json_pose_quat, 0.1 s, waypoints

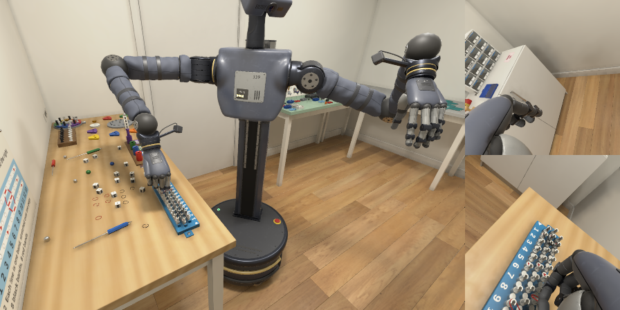R 472 -213 62, -8 -10 -99, 70 71 -13, 0, tips 18 41 106, 19 52 108, 7 44 67, -10 42 60, -22 41 54. L 390 460 319, 0 0 -100, -100 0 0, 96, tips 15 12 123, 21 -106 124, 4 -106 125, -13 -107 122, -28 -104 102. Base. Camera 1032 163 530, -86 -21 -47, -25 97 3
{"right": {"position": [0.472, -0.213, 0.062], "rotation": [0.020, -0.379, -0.923, 0.060], "gripper": 0.000, "thumb": [0.018, 0.041, 0.106], "index": [0.019, 0.052, 0.108], "middle": [0.007, 0.044, 0.067], "ring": [-0.010, 0.042, 0.060], "little": [-0.022, 0.041, 0.054]}, "left": {"position": [0.390, 0.460, 0.319], "rotation": [0.000, 0.707, -0.707, 0.000], "gripper": 0.096, "thumb": [0.015, 0.012, 0.123], "index": [0.021, -0.106, 0.124], "middle": [0.004, -0.106, 0.125], "ring": [-0.013, -0.107, 0.122], "little": [-0.028, -0.104, 0.102]}, "base": [0.000, 0.000, 0.000]}

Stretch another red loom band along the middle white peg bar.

{"right": {"position": [0.469, -0.210, 0.046], "rotation": [0.021, -0.374, -0.925, 0.060], "gripper": 0.001, "thumb": [0.018, 0.044, 0.104], "index": [0.019, 0.049, 0.106], "middle": [0.006, 0.044, 0.066], "little": [-0.021, 0.040, 0.053]}, "left": {"position": [0.390, 0.459, 0.321]}}
